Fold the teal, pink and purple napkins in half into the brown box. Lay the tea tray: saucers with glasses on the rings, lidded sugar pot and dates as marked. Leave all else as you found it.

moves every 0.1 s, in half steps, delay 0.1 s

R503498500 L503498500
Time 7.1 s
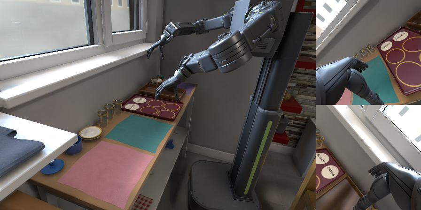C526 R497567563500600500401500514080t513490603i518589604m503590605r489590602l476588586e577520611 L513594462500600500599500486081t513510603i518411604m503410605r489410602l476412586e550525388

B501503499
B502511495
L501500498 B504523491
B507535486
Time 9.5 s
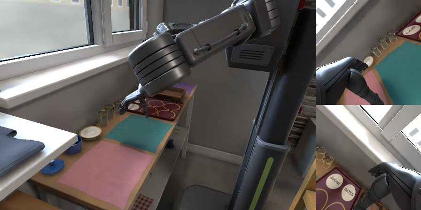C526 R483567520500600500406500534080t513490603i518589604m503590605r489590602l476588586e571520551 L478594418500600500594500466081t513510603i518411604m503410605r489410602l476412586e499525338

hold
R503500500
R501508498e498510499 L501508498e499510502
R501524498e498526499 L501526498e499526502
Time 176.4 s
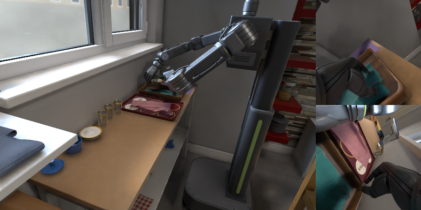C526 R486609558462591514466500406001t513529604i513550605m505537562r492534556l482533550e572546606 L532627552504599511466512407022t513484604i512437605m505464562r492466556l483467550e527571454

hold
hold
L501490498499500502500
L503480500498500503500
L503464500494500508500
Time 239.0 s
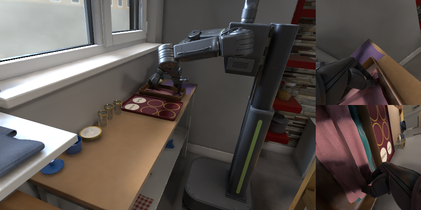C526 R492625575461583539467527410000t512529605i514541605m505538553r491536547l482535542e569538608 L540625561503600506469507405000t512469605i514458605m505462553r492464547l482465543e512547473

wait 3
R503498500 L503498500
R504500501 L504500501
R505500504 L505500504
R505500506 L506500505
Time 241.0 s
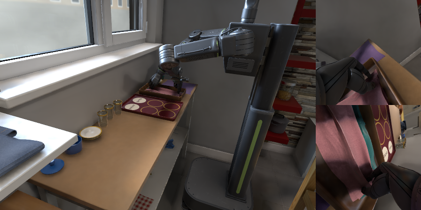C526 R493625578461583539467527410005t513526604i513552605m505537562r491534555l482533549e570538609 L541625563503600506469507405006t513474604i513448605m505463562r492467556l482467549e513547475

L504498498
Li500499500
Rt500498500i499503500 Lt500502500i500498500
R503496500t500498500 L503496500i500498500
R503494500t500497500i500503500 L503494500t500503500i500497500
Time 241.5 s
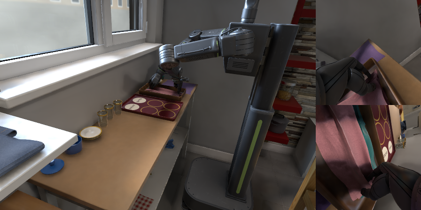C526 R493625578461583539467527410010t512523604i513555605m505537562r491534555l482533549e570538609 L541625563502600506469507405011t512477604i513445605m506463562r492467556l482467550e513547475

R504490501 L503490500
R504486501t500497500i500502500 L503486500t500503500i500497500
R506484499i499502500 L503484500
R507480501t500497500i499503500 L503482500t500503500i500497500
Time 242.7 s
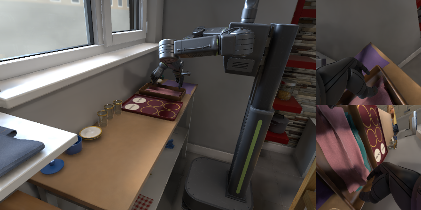C526 R498612582460587530466517407023t512515604i513564605m505537562r491534555l482533549e579531617 L543613566501600503467503406024t513486604i513436605m505463562r492467556l482467550e512540479

R519454512484500501500e540492524 L512462507495502504500i500499500
R514466508489500501500e526498515 L511472506
hold
R504488501
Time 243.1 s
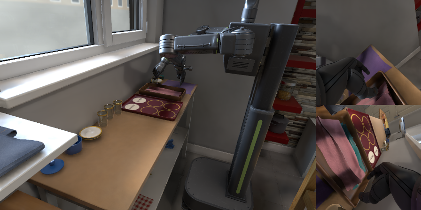C526 R500606583460589524466509406025t513514604i513565605m505537562r491534555l482533549e585530620 L545608567500600500466500406025t513486604i513435605m505463562r492467556l482467550e512536481

hold
R502496497
hold
hold
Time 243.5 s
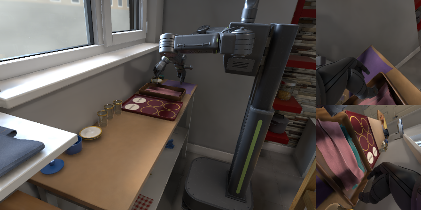C526 R500605584460589523466509406025t513514604i513565605m505537562r491534555l482533549e585530621 L545608567500600500466500406025t513486604i513435605m505463562r492467556l482467550e512536481

hold
hold
L501498496
hold
L500498497
L500498497
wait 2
B500500499
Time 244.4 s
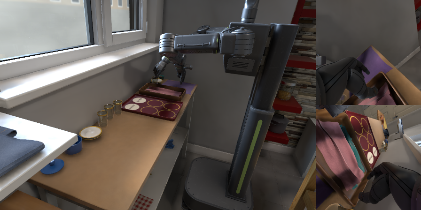C526 R500605584460589523466509406025t513514604i513565605m505537562r491534555l482533549e585530621 L545608567500600500466500406025t513486604i513435605m505463562r492467556l482467550e512536481

B503500489
B508499472
B512499457
B512499455
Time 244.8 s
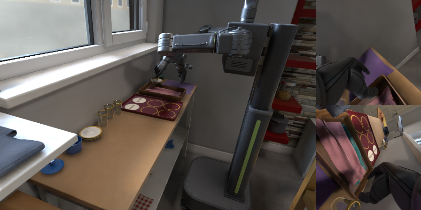C526 R505605595462589527458509410025t513514604i513565605m505537562r491534555l482533549e591530624 L548608575500600500458500409025t513486604i513435605m505463562r492467556l482467550e509536489

B509499465
B505499483
hold
R503496492500500500500
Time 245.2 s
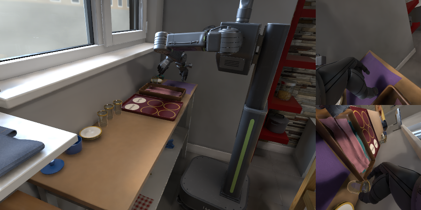C526 R508605601463589528454509412025t513514604i513565605m505537562r491534555l482533549e597530627 L550608579500600500454500411025t513486604i513435605m505463562r492467556l482467550e506535498

R501498496
hold
hold
hold
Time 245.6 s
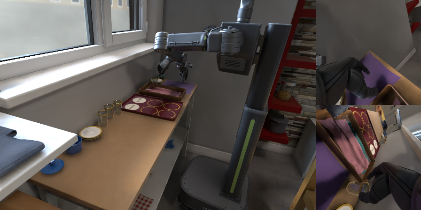C526 R508606601463589528454509412025t513514604i513565605m505537562r491534555l482533549e597530627 L550608579500600500454500411025t513486604i513435605m505463562r492467556l482467550e507536497

hold
hold
R503500500498500499500 L506500502
R505504506496498495500t500499500 L511504511500498500500t500501500
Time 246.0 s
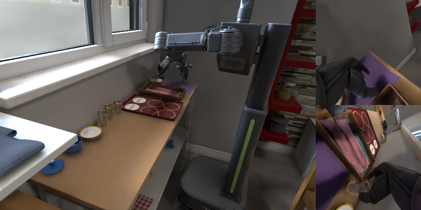C526 R508606601464589527454508412025t513514604i513565605m505537562r491534555l482533549e597530627 L550608579500600500454500411025t513486604i513435605m505463562r492467556l482467550e507536498

R510512520493496489500 L522508524500494500500
R515518532488494486500i500501500 L533514536500492500500i500499500
R520524543485490481500 L545518550500490500500e537544544
R522528550482490478500t500499500i500501500 L553522559502488501500t500501500e547566547
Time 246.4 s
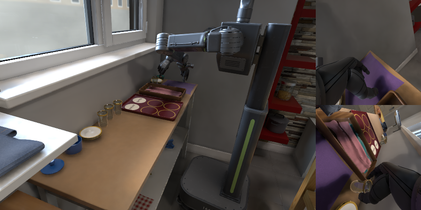C526 R510608605469592522457507410026t513513604i513566605m505537562r491534555l482533549e598534627 L554610584500600500457500410026t513487604i513434605m505463562r492467556l482467550e510539502

R524532554480488474500 L556524564502488501500e557586544
R524534554480488474500 L555528566503486500500e563592539
R522540550480490474500 L552536561503488500500e570596534
R518548545480492474500 L545544553503490500500i500499500e573594527
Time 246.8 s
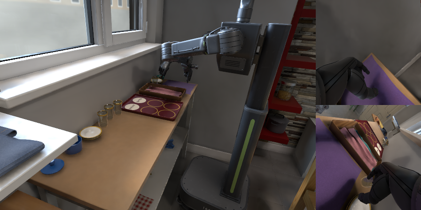C526 R514614614481598511463503407027t513512604i513566605m505537562r491534555l482533549e596540625 L562614594500600500462500407027t512488604i513434605m505463562r492467556l482467550e519551509

R515554537483494476500 L534552541e569588518
R511556529486496479500 L525556530503496500500e563576511
R508548519491498483500 L515550519e550560504
R506536512493500487500 L510538510503498500500e538544499
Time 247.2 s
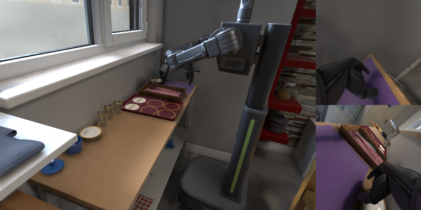C526 R516623619493600501466498406027t513512604i513566605m505537562r491534555l482533549e588548619 L567623601501600501465501406027t512488604i513433605m505463562r492467556l482467550e529564511

R505520504 L505522504
hold
hold
hold
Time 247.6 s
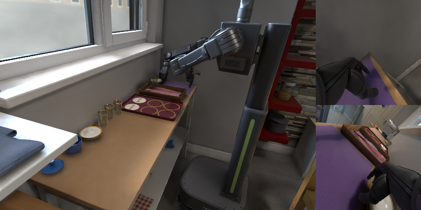C526 R517625620496600499466498406027t513512604i513566605m505537562r491534555l482533549e585550617 L567625601501600501466502406027t512488604i513433605m505463562r492467556l482467550e531567511

hold
R502502497 L501502498
R502506497 L501506498502500501500e510514497
R504510495 L503510500e514520495
R505514494501500498500 L504514498e516524495
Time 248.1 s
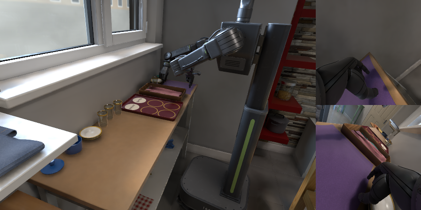C526 R517626620496600499466498406027t513512604i513566605m505537562r491534555l482533549e585550616 L567626601501600502466502406027t512488604i513433605m505463562r492467556l482467550e532568510

R505514494 L501514498e515518497
R505512496 L501512498
L501508498
hold
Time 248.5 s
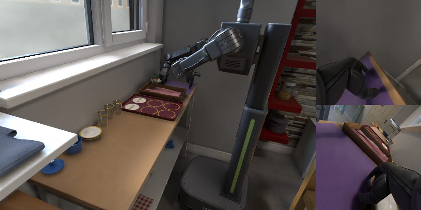C526 R517628619497600500466498406027t513512604i513566605m505537562r491534555l482533549e584552616 L568628601500600502466502406027t512488604i513433605m505463562r492467556l482467550e534571510

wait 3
R501498496
R501500496 L500502497
R501502496
R502504497 L501504496
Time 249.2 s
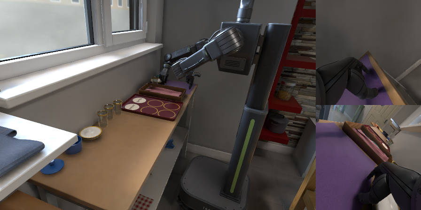C526 R517629619497600500465499406027t513512604i513566605m505537562r491534555l482533549e584552615 L568629601500600502466502406027t512488604i513433605m505463562r492467556l482467550e534571510

R502504497 L502504497
L501506498
L501508498
L500506497
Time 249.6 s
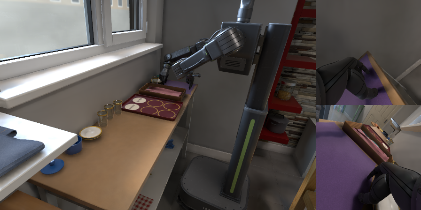C526 R517629619497600500465499406027t513512604i513566605m505537562r491534555l482533549e584552615 L568629601500600502466502406027t512488604i513433605m505463562r492467556l482467550e535571510

Rt500505500i500495500 L500504497t501495500i500505500
Lt501495501
Ri500495500 Li500505500
Rt500505500i500495500 Li500505500
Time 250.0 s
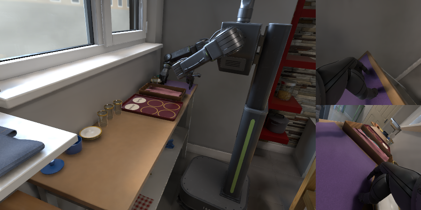C526 R517629619497600500465499406026t512512604i512564605m505537562r491534555l482533549e584552615 L568629601500600502466501406025t512487604i513437605m505463562r492467556l482467550e535571510

Ri500494500 Lt501495500i500505500
Rt500502500 L498502499t501494500i500505500
Rt500501500i500493500 Li500505500
Ri501492499 Li500505500
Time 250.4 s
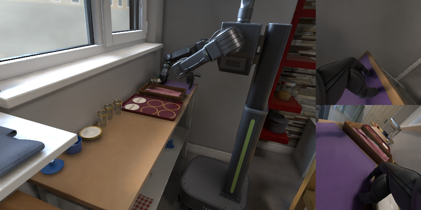C526 R517629619497600500466499406025t512512604i512563606m505537562r491534555l482533549e584552615 L568629601500600501466501406021t512487605i513443605m505463562r492467556l482467550e535571510

R501502498i501494499 Lt501498499i500505500
Rt501509499i502490498m500500499r500500499 Li500505500
Rt501516498i502485496m500500497r500500497l501500498 Li500505500
Rt501520496i502483494 L501502498t500498500i501505500
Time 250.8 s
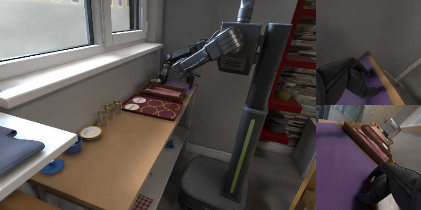C526 R517629620497600500465499406020t512513604i513554605m505537562r491534555l482533549e584552615 L568629601500600502466501406019t512487604i513448606m505463562r492467556l482467550e535571510

Rt502519496i502487496m500500497 Li501506500
Rt501514497i501492498m500500497r500500498l500500498 Li501506500
R502496497t501507498r500500498 L501498496i501507499
Rt500507499i500495499m500500497r500500498l500500498 Li501509498
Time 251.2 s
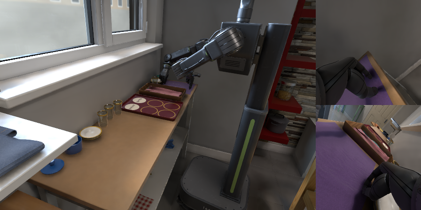C526 R517629619497600500466499406000t514531601i515540601m505537558r491534552l482533547e584552615 L568629602500600502466502406016t513485604i513451607m505463562r492467556l482467550e535571510

Rt501508498i501494498r500500498l500501498 Lt500494500l500500499
Ri501493498m500500498r500500498 Lt501493499i501505498m500500498r500500498l500500498
Rt501509497i501491497m500500498r500501498l500501498 Lt501493499i501503499m500500497
Rt499494503i498509504m500499500r500501500l501500500 Lt500491498i501506497r500500498l501500498
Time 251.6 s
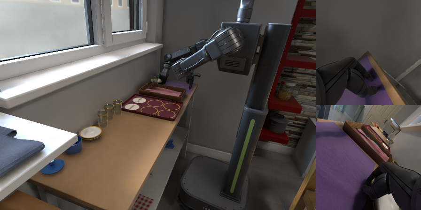C526 R517629620497600500466499406000t513532602i515540602m505537555r492534550l482534544e584552615 L568629602500600502466502406006t513480604i515461604m505463561r492467555l482467549e535571510

Rt499499502i499505503m500500508r500500506l501498506 Lt499501501i499496502m500501500l501500500
Rt500501502i500502502 Lt499497501i499499501m500500503r500500502l500500502
Rt500503501i500498501 Lt500497501i500499501
Lt500493500i500498500
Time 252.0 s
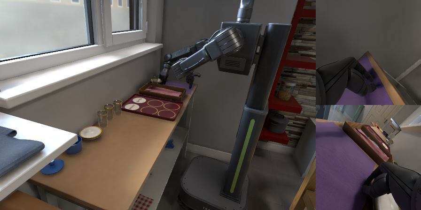C526 R517629620497600500466499406000t513531605i514544606m505537562r492534555l483532550e584552615 L568629602500600502466502406001t512475604i514460604m506463562r492467555l482467550e535571510

R501498496t500501500i499503500 Lt500498500i498488501
R501496496t500502500 L500496497t500498500i498489501
R501492496t500498499i499506500 L500492497i499492500
R502488497t500500499i499505500 L500490497t500500501i499496500
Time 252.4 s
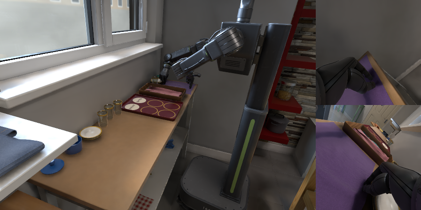C526 R517629620497600500466499406000t513532605i514543605m505537562r492534555l482532550e584552615 L568629602500600502466502406003t513472604i513452605m505463563r492467556l482467550e534571510

R502488497t500497500i499506500 Lt500505500i499494500
Ri499506500 Lt500502500i500497500
R502494497t500497500i499507499 Lt500504500i500495500
Rt500497500i499508500 Lt500501500i500498500
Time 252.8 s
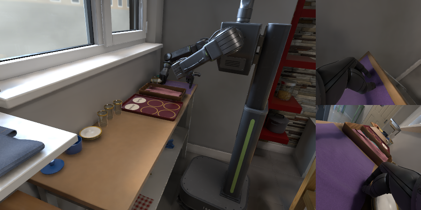C526 R517628619497600500465499406000t513529605i514546606m505537563r492534555l482532550e585551616 L568628602500600502466502406007t513475605i513447605m506463563r492467556l482467550e534571510

Rt500498500i500504499 Lt500505500i500495500
Rt500496500i500505500 Lt500502500i499498500
Rt500496500i500504500 Lt500505500i499495500
R502498497501500498500t500495500i499505500 L501498498499500502500t500501500i500499500
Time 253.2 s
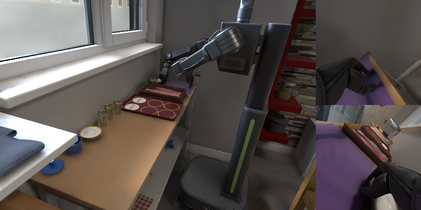C526 R517627619497600500466499406006t512526604i513553606m505537563r492534555l482532550e585551616 L567628602500600502466502406013t512478605i513443605m506463563r492467556l482467550e534571510

Rt500496500i499504500 Lt500505500i500495500
Rt500496500i499505500 Lt500502500i500499500
R502496497498500499500t500496500i500504500 Lt500505500i500496500
Rt500496500i500504500 Lt500501500i500499500
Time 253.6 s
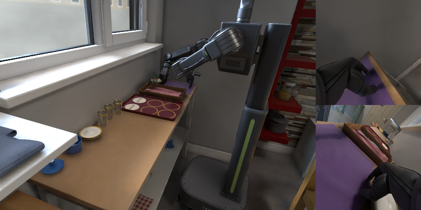C526 R518627619497600500465499406014t512521604i512558606m505537563r492534555l482532550e585551616 L568628602500600501466501406018t512482605i513439605m506463563r492467556l482467550e534570510

Rt500496500i500503500 L501498496498500499500t500505500i500495500
R502498497t500496500i500504500 Lt500505500
R502500497t500496500i500504500 L500500497
R502504497t500495500i500505500 L500502497
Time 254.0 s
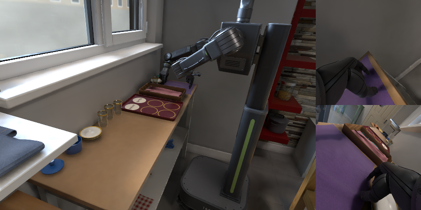C526 R518627619498600499466498406021t512516604i512563606m505537563r492534555l482532550e585551616 L568628601500600501466501406026t512487605i513435605m506463563r492467556l482467550e534570511

Li500499500
R502504497 L501502498
L501502498
hold
